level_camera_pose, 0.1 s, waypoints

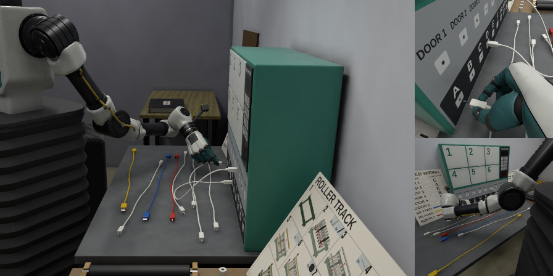R 44 515 1434, 64 77 3, 4 0 -100, 2, tips 17 36 124, 16 60 125, 7 45 63, -10 43 56, -22 42 51. Base. Camera 1386, 1 28 96, 100 -2 0
R511629609564577503504500400002t500500500i500500500m500500500r500500500l500500500 B500500500

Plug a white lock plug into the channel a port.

R514629609564577503504500400000t500504499i500496499m500499502r500500502l501499502
